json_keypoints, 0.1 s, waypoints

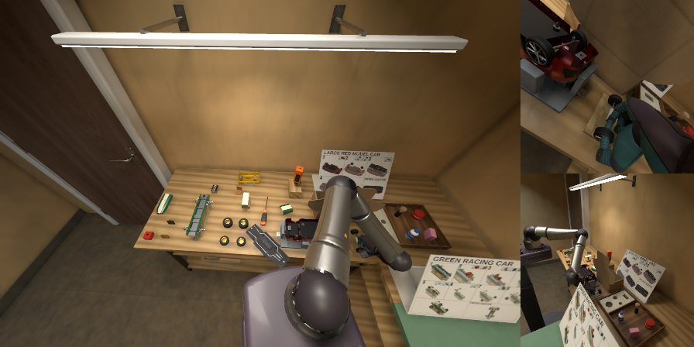R 259 -403 30, 0 0 -100, 98 -20 0, 6, tips 18 28 107, 19 54 109, 6 44 74, -10 40 66, -21 39 59. Base. Camera 21 140 926, 67 -10 -73, -15 -99 0
{"arm": {"points": [259.1, -403.4, 149.6, 245.9, -400.7, 29.6, 271.2, -405.8, 29.5], "thumb": [17.9, 27.7, 106.6], "index": [19.1, 53.6, 108.7], "middle": [6.3, 43.5, 74.0], "ring": [-9.6, 40.1, 66.1], "little": [-21.0, 39.5, 59.4]}, "base": [0.0, 0.0, 0.000]}

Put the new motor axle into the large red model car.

{"arm": {"points": [258.9, -403.2, 150.3, 248.6, -401.7, 30.3, 268.2, -405.5, 30.2], "thumb": [17.9, 36.7, 103.6], "index": [20.1, 47.6, 103.7], "middle": [6.3, 43.5, 71.1], "ring": [-9.7, 40.1, 63.2], "little": [-21.0, 39.5, 56.4]}, "base": [0.2, 0.0, 0.000]}
